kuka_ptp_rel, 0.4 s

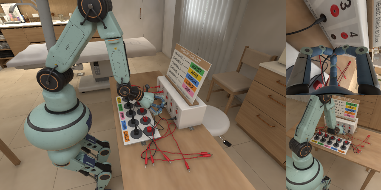R joints 17 28 139 -14 -46 58, 474 -115 81, 78 -8 -63, 30 -83 47, 10, tips 0 -11 133, 12 7 131, -12 7 132. Torso joints 272. Base. Camera 232 -704 612, 18 80 -57, 97 -24 -2

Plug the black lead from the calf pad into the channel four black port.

PTP_REL {A1 -0.03, A2 8.74, A3 -4.47, A4 -2.88, A5 -5.89, A6 2.69}
GRIP(0.0)
SET_thumb({thumb_x 0.0, thumb_y 0.0, thumb_z 1.0})
SET_index({index_x 1.7, index_y 1.5, index_z 1.1})
SET_middle({middle_x -1.7, middle_y 0.3, middle_z 0.9})
